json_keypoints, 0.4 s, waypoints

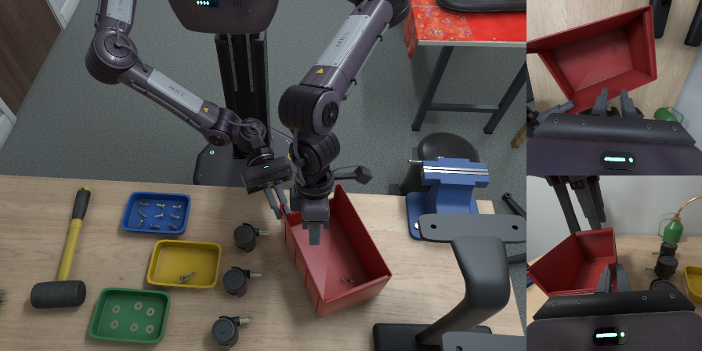R 599 183 100, 89 42 -18, 43 -90 -3, 9. L 681 251 170, 27 6 -96, 96 5 27, 23. Camera 1050 213 936, -54 -8 -83, -9 100 -4
{"right": {"points": [492.6, 131.9, 121.0, 593.0, 195.8, 100.2, 605.4, 169.5, 99.4]}, "left": {"points": [648.3, 244.2, 285.4, 701.0, 252.4, 175.8, 660.1, 250.3, 164.3]}}

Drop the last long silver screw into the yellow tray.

{"right": {"points": [492.7, 131.9, 121.1, 593.3, 195.5, 100.2, 605.2, 170.3, 99.3]}, "left": {"points": [654.8, 310.3, 252.4, 704.7, 323.7, 142.0, 663.6, 321.5, 131.4]}}
